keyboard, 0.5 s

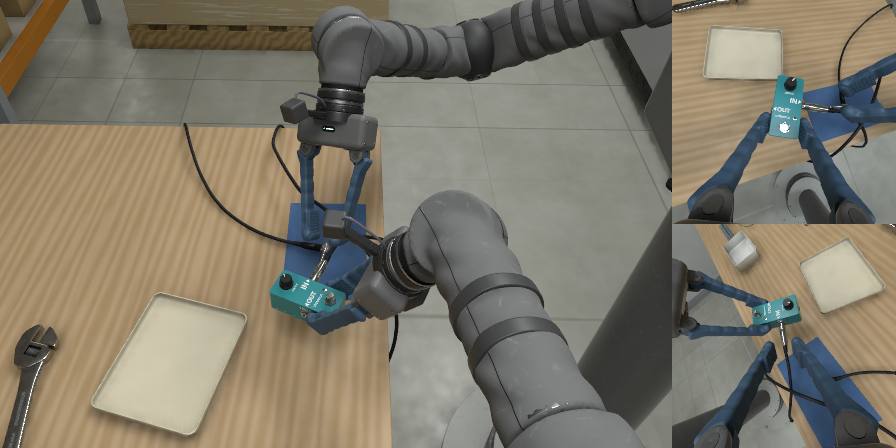R -15 625 545, -12 77 -63, -88 21 42, 25. L -7 656 446, -51 83 24, 43 0 90, 41. Camera 758, 0 74 67, 100 0 0

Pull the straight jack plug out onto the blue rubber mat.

R> a4 f28 s24 k1 L> x12
